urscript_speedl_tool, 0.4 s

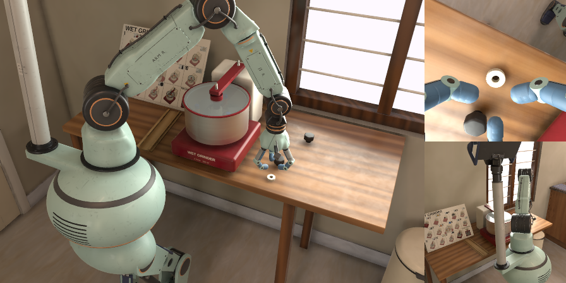R 182 922 1068, 0 100 0, -85 0 53, 37, tips 0 -27 132, 23 13 132, -23 13 132. Base. Camera 979, -1 61 79, 100 2 0

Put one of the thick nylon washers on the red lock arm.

speedl(in_tool([0.002, 0.002, 0.040, 0.00, 0.00, 0.02]), a=5)
rq_move(187)
set_thumb([0.000, 0.000, 0.000])
set_index([0.000, 0.000, 0.000])
set_middle([0.000, 0.000, 0.000])
set_base([0.000, 0.000, 0.000])
